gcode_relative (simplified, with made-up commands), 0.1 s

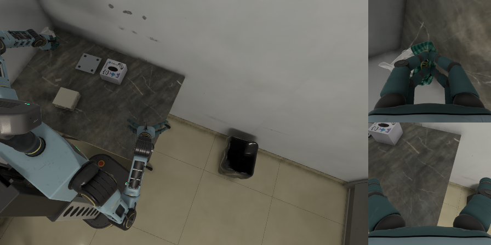R 429 -131 888, 63 44 -64, 57 -82 0, 112, tips 19 -93 114, 19 93 114, -19 93 114, -19 -93 114. L 489 667 809, 38 36 -85, -62 -58 -53, 0, tips 18 4 132, 19 -9 133, -19 -7 133, -19 7 132. Base. Camera 138 -459 2024, 33 15 -93, 59 -81 8

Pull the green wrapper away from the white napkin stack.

T2 G91 G1 X-0.2 Y0.0 Z1.5 A0.0 B0.0 C0.0 S18.3
T2 M100 (thumb) 0.0 43.0 9.0
T2 M100 (index) 0.0 -51.0 15.0
T2 M100 (middle) 0.0 -51.0 15.0
T2 M100 (ring) 0.0 51.0 15.0
